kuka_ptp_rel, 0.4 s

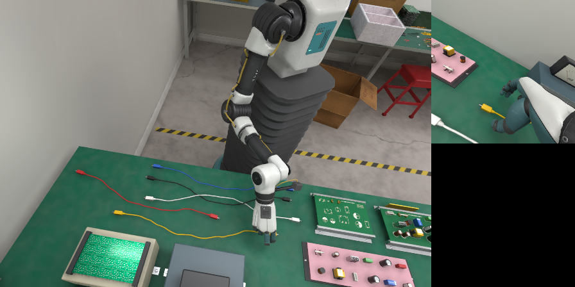R joints 1 17 94 4 -57 41, 469 -349 61, 12 19 -97, 84 -54 0, 59, tips 15 9 124, 24 82 126, 6 85 125, -10 40 66, -22 39 60. Torso joints 417. Base. Camera 588 -691 870, -53 33 -78, 44 90 8

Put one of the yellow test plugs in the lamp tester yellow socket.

PTP_REL {A1 0.04, A2 -0.02, A3 -0.34, A4 -0.17, A5 0.24, A6 0.09}
GRIP(32.1)
SET_thumb({thumb_x -0.1, thumb_y 10.5, thumb_z 0.1})
SET_index({index_x 0.0, index_y -7.8, index_z 0.1})
SET_middle({middle_x 0.0, middle_y -10.8, middle_z 0.1})
